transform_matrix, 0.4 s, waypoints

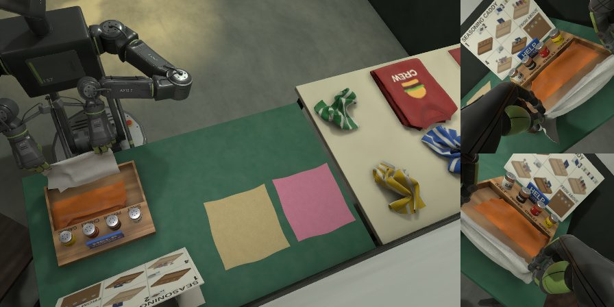R 418 -124 119, 0 0 -100, 99 12 0, 0, tips 17 49 121, 24 56 126, 5 38 120, -10 43 56, -22 41 51. L 412 66 121, 1 0 -100, -99 12 -1, 0, tips 18 -50 124, 24 -62 126, 5 -41 122, -10 -43 56, -22 -42 51. Base. Camera 1033 164 1216, -37 26 -89, 38 92 11
right matrix: -0.119 0.993 -0.002 0.418 0.993 0.119 -0.002 -0.124 -0.002 -0.003 -1.000 0.119; gripper: 0.000; thumb: 0.017 0.049 0.121; index: 0.024 0.056 0.126; middle: 0.005 0.038 0.120; ring: -0.010 0.043 0.056; little: -0.022 0.041 0.051
left matrix: -0.117 -0.993 0.008 0.412 -0.993 0.117 0.004 0.066 -0.005 -0.008 -1.000 0.121; gripper: 0.000; thumb: 0.018 -0.050 0.124; index: 0.024 -0.062 0.126; middle: 0.005 -0.041 0.122; ring: -0.010 -0.043 0.056; little: -0.022 -0.042 0.051
base: 0.000 0.000 0.000

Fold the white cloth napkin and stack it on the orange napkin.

right matrix: -0.127 0.992 -0.023 0.461 0.992 0.127 -0.008 -0.124 -0.005 -0.024 -1.000 0.094; thumb: 0.017 0.056 0.118; index: 0.021 0.045 0.122; middle: 0.005 0.037 0.120; little: -0.021 0.041 0.052
left matrix: -0.113 -0.993 -0.017 0.454 -0.994 0.113 0.002 0.067 0.000 0.017 -1.000 0.094; gripper: 0.001; thumb: 0.017 -0.067 0.116; index: 0.023 -0.053 0.123; middle: 0.005 -0.039 0.121; ring: -0.010 -0.044 0.056; little: -0.021 -0.041 0.051
